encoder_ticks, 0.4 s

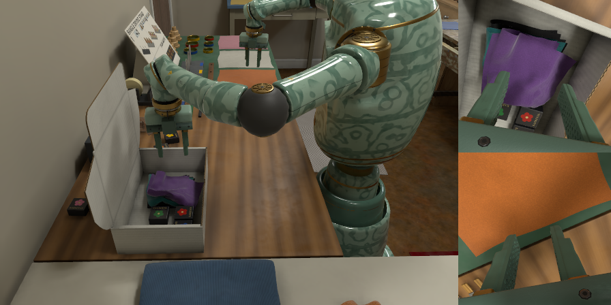R joints 94 76 -91 119 116 -102 -15, 418 -368 113, 0 -1 -100, -100 1 0, 35. L joints 96 57 -89 95 121 -107 0, 523 335 127, -1 0 -100, -95 -32 1, 54. Torso joints 267. Base. Camera 224 1051 648, 17 -81 -57, -98 -20 0
3117,2918,1013,3400,3369,889,1879,35,3138,2696,1037,3126,3428,834,2053,54,267,0,0,2048

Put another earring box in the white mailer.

3115,2918,1012,3399,3367,892,1877,35,3164,2537,1003,3048,3430,852,2159,57,268,0,0,2048
